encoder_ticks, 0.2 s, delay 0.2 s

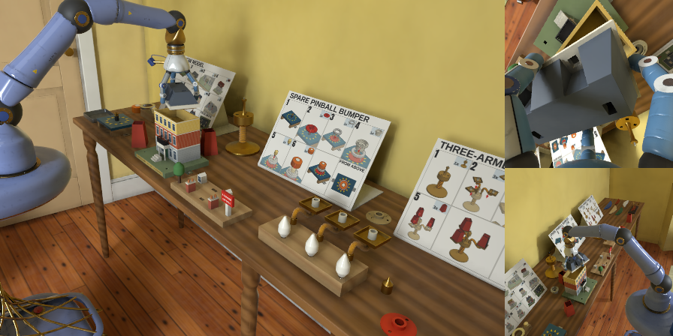R joints 1 37 6 64 -4 77 -10, 654 15 247, 0 -1 -100, 97 25 0, 114, tips 0 -69 148, 55 29 148, -57 30 148. Torso joints 534. Base. Camera -68 -1307 701, 57 69 -44, 79 -62 4
2064,2473,2112,2774,2003,2929,1929,114,0,-69,148,55,29,148,-57,30,148,534,0,0,2048

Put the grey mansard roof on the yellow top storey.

2055,2470,2142,2798,1981,2908,1820,99,-2,-52,149,48,22,149,-41,13,148,534,0,0,2048
